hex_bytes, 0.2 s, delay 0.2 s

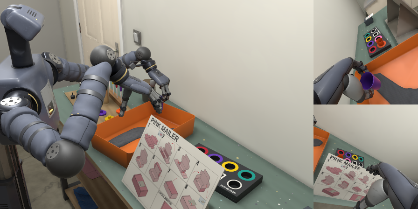R -65 509 988, 0 100 0, 95 0 31, 96, tips 15 -12 123, 21 106 124, 4 106 125, -13 107 122, -28 104 102. L 0 701 1484, 0 100 0, -78 0 62, 40, tips 15 -18 124, 24 -73 125, 6 -72 126, -10 -43 56, -22 -42 51. Base. Camera 1783, -1 44 90, 100 2 0

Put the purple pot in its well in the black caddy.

8008008008008008000008008008008008008008008008008008008008008008008007EF806800800800BD4800800800800800800800800800800800800800800800800800698
